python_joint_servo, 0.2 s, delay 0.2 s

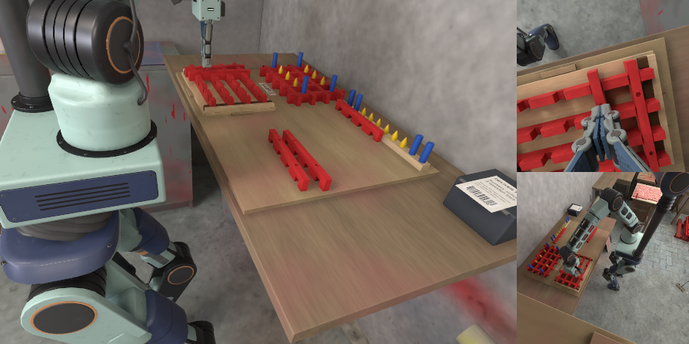R joints -53 36 9 91 -8 54 -116, 308 460 949, 1 -1 -100, -1 100 -1, 0. Torso joints 362. Base. Camera 64 -506 1273, 35 73 -59, 93 -36 10
arm.servo_j([-0.921, 0.625, 0.161, 1.589, -0.135, 0.942, -2.018])
arm.gripper.move(0.000)
torso.move(0.362)
base.move(0.000, 0.000, 0.000)

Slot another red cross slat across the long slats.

arm.servo_j([-0.944, 0.616, 0.157, 1.614, -0.129, 0.928, -1.999])
